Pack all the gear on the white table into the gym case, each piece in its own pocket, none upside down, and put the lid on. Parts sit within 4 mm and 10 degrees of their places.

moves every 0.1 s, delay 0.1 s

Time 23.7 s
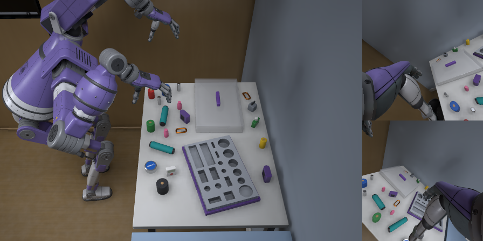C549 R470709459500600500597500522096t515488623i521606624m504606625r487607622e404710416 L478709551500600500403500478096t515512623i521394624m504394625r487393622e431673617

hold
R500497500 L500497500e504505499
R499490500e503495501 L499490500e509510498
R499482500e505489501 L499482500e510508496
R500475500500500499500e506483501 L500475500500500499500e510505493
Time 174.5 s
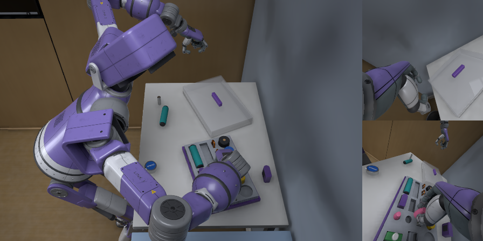C549 R531754411500600500498500600014t514529624i523557625m506560625r490543556e489685333 L511731553500600500402500483023t517479611i517425615m506457580r490459565e415667561

Lt498525504i505483503m500442529
Lt497513499i505493499m502462509
Rt502508498i500497499m500496498r500500501 Lt499505499i504497500m502479501
hold
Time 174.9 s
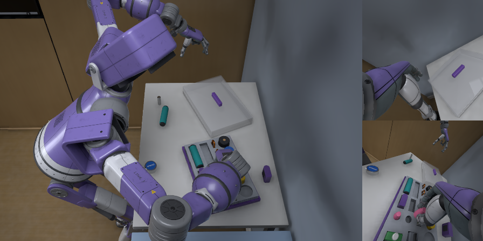C549 R531754411500600500498500600014t514529624i523557625m506560625r490543556e489685333 L511731553500600500402500483096t516510624i522397625m505401626r490459565e415667561

hold
Lm500499500
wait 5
Lt500497501i500502501
R500498500 L497502498500503500500t500490501i500509501m500506500
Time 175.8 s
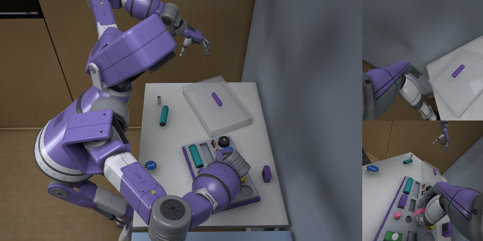C549 R531754411500600500498500600014t516530624i524557625m506559625r490543557e489685333 L511731553500600500402500483096t515512623i524394624m507394625r490459565e415667561

R499499500500501500500 L493504495500507500500t500484501i500515501m500512500
R498511500 L488507492500512500500m500512500
R499524500 L484510491500515500500t500489500i500510500m500512500
R500528500 L483511489500517500500t499489500i500511500m500512500
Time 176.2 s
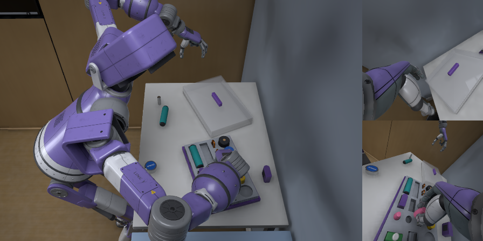C549 R530755411500600500499500600014t516530624i524557625m506559625r490543557e489685333 L508733551500600500400500493077t516498624i524408626m506404625r490459565e412666559

R500526500t499508499i499496499 L482511488500518500500t500485500i500512500m500512500
R499518500 L482511489500518500500t500487500i500511500m500512500
R499512500e502501501 L482511489500518501500t500489500i500512500m500512500
R500506500 L482512488500519501500t500492500i500505500m500512500
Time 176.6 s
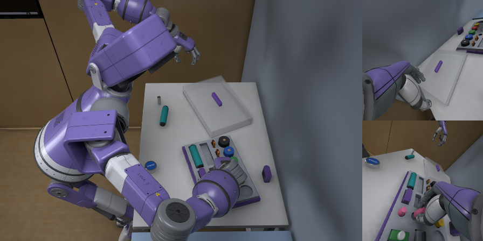C549 R530766411500600500499500600014t515529625i524557625m506559625r490543557e491690334 L501737546500600501402500519049t515483624i524421626m506418625r490459565e406667557

L482512489500519500500t500498500i500506500m500505500
R501500500 L483511489499518500500t500498500i500504500m500505500
L482511488499518500500t500499499m500501499
L482512488500519500500t500493499i499505499m500504499r500500498
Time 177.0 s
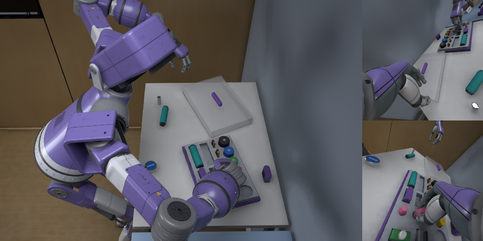C549 R530767411500600500499500600014t515529625i524557625m506559625r490543557e492690334 L493742541500600500411500545034t515477625i524429626m506428625r490459565e402673556

L482512488500519500500t500499500i500501500m500501500r500500501
L482512489500519500500t500496500i500502500m500502500r500501500
L482513489500518501500t500502501i500498501m500500501r500500502
L482514489500518501500i500499500
